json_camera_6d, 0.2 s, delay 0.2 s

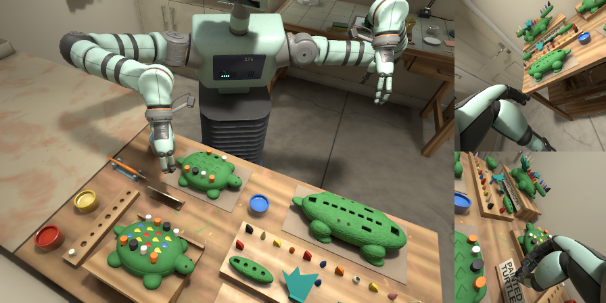R -145 34 648, -1 72 69, 10 69 -72, 10, tips 12 27 104, 20 49 106, 5 50 105. L 418 -178 739, -1 67 75, -7 -74 66, 81, tips 13 10 103, 18 -89 104, 3 -90 105. Base. Camera 632, 2 -67 -74
{"right": {"position": [-0.145, 0.034, 0.648], "rotation": [0.994, -0.062, 0.085, 0.104, 0.691, -0.716], "gripper": 0.010, "thumb": [0.012, 0.027, 0.104], "index": [0.020, 0.049, 0.106], "middle": [0.005, 0.050, 0.105]}, "left": {"position": [0.418, -0.178, 0.739], "rotation": [-0.997, 0.046, -0.060, -0.074, -0.744, 0.664], "gripper": 0.081, "thumb": [0.013, 0.010, 0.103], "index": [0.018, -0.089, 0.104], "middle": [0.003, -0.090, 0.105]}, "base": [0.000, 0.000, 0.000]}

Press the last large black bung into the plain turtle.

{"right": {"position": [-0.068, -0.004, 0.694], "rotation": [0.996, 0.073, -0.043, -0.082, 0.692, -0.717], "gripper": 0.000, "thumb": [0.014, 0.042, 0.099], "index": [0.018, 0.041, 0.103], "middle": [0.005, 0.043, 0.102]}, "left": {"position": [0.419, -0.178, 0.739], "rotation": [-0.997, 0.044, -0.060, -0.073, -0.745, 0.663], "gripper": 0.081, "thumb": [0.013, 0.010, 0.103], "index": [0.018, -0.089, 0.104], "middle": [0.003, -0.090, 0.105]}, "base": [0.000, 0.000, 0.000]}
